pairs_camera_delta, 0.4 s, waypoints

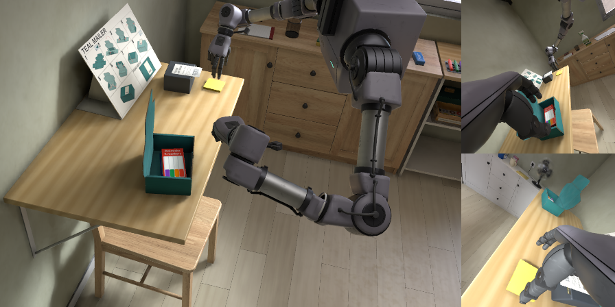R -40 -349 2010, -10 75 66, -32 60 -73, 94, tips 15 -8 124, 25 101 125, 5 101 125, -11 40 66, -27 37 59. L 0 -23 1293, -18 48 86, 20 87 -44, 52, tips 15 -13 124, 23 -80 126, 5 -80 125, -11 -40 66, -27 -38 59. Base. Camera 2133, 10 -75 -66

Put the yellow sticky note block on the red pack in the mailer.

R: position x=-1 y=+1 z=-1 rotation rx=-0.1 ry=-0.1 rz=+0.1 grip=-1 thumb thumb_x=+0 thumb_y=+0 thumb_z=+0 index index_x=+0 index_y=+0 index_z=+0 middle middle_x=+0 middle_y=+0 middle_z=+0 ring ring_x=+0 ring_y=+0 ring_z=+0 little little_x=-1 little_y=+0 little_z=-1 | L: position x=-1 y=+0 z=-1 rotation rx=-0.1 ry=+0.0 rz=+0.0 grip=-1 thumb thumb_x=+0 thumb_y=-1 thumb_z=+0 index index_x=+0 index_y=+0 index_z=+0 ring ring_x=+0 ring_y=+0 ring_z=+0 little little_x=+0 little_y=+0 little_z=+0 | base forward=-21 left=-51 turn_left=+3.9
